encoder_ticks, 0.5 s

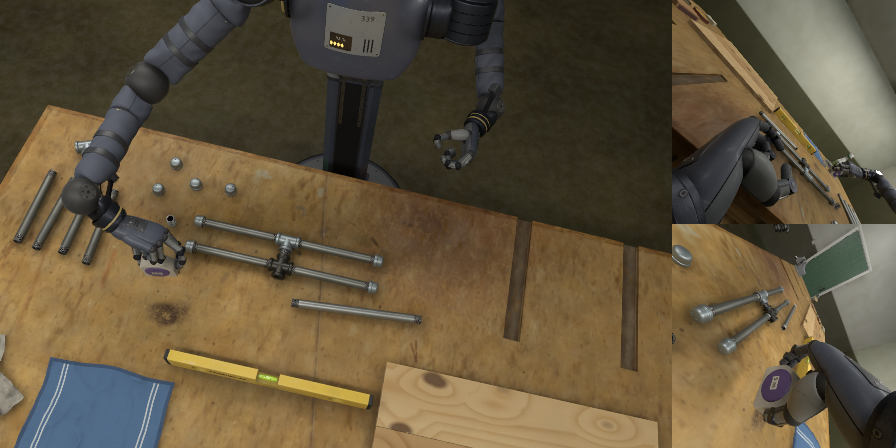R joints 41 42 -24 62 95 -84 -109, 595 -336 108, 35 18 -92, -15 98 13, 70, tips 16 3 125, 24 85 126, 6 93 125, -9 40 61, -21 39 55. L joints -67 10 21 120 -31 49 137, 207 237 140, 45 -89 0, -89 -45 0, 11, tips 17 -29 106, 18 -65 107, 6 -44 74, -10 -40 66, -21 -39 60. Torso joints 829. Camera 1045 78 1324, -45 -3 -89, -18 98 5
2509,2526,1776,2748,3129,1092,810,70,16,3,125,24,85,126,6,93,125,-9,40,61,-21,39,55,1290,2166,2284,3415,1695,2610,3604,11,17,-29,106,18,-65,107,6,-44,74,-10,-40,66,-21,-39,60,829

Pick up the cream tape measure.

2405,2538,1743,3035,3124,1173,973,56,15,26,124,23,74,126,6,80,124,-10,41,57,-21,40,52,1290,2165,2285,3415,1696,2611,3604,11,17,-28,107,18,-65,107,6,-44,75,-10,-40,66,-22,-39,60,829
